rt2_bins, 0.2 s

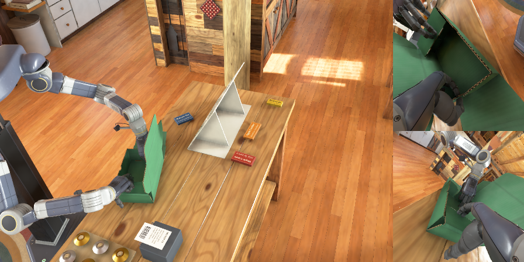R 530 -129 67, 15 28 -95, 10 95 30, 90, tips 15 -8 124, 25 97 125, 7 97 125, -10 40 66, -21 39 60. L 566 118 35, 23 38 -90, -20 92 34, 27, tips 18 -37 108, 19 -52 106, 4 -106 127, -12 -104 121, -25 -90 107. Base. Camera 1071 -938 1169, -19 73 -66, 98 18 -9

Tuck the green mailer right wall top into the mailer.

0 132 130 128 126 130 148 55 128 128 128 128 128 128 128 128 128 128 128 128 128 128 128 128 128 128 128 128 128 222 128 128 128 128 128 128 128 128 128 128 128 128 128 128 128 128 128 128
